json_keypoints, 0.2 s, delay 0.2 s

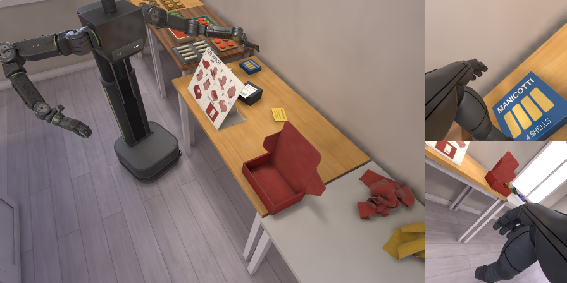R 278 -427 936, 31 19 -93, 81 45 36, 60, tips 12 3 104, 18 76 106, 4 75 105, -10 76 102, -23 75 92. L 421 724 925, 2 5 -100, -37 -93 -6, 81, tips 13 31 89, 18 -110 90, 3 -111 91, -10 -111 88, -26 -104 71. Base. Camera 1313 -612 1884, -43 47 -77, 73 68 1
{"right": {"points": [240.9, -449.4, 1048.1, 245.7, -445.1, 921.8, 310.5, -408.8, 950.6], "thumb": [12.0, 3.2, 104.1], "index": [18.1, 75.6, 105.6], "middle": [3.7, 75.4, 105.0], "ring": [-10.5, 76.0, 102.1], "little": [-22.8, 75.1, 91.6]}, "left": {"points": [418.1, 717.8, 1044.6, 402.2, 677.7, 921.8, 439.3, 771.0, 927.8], "thumb": [13.3, 30.7, 89.3], "index": [17.8, -109.9, 89.9], "middle": [3.3, -110.8, 90.9], "ring": [-10.4, -111.0, 87.6], "little": [-25.9, -104.4, 70.9]}, "base": [0.0, 0.0, 0.000]}

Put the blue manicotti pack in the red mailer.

{"right": {"points": [241.2, -449.5, 1048.0, 246.0, -445.1, 921.7, 310.7, -408.9, 950.5], "thumb": [12.2, 2.9, 104.1], "index": [18.9, 75.1, 104.7], "middle": [3.7, 75.2, 105.0], "ring": [-10.3, 76.1, 102.3], "little": [-23.5, 77.3, 90.9]}, "left": {"points": [429.6, 724.4, 1008.9, 417.2, 685.0, 885.5, 446.2, 781.0, 892.9], "thumb": [13.2, 30.9, 89.1], "index": [17.7, -110.0, 89.8], "middle": [3.3, -110.8, 90.8], "ring": [-10.5, -111.0, 87.5], "little": [-26.2, -105.9, 69.9]}, "base": [-0.1, 0.1, 0.000]}
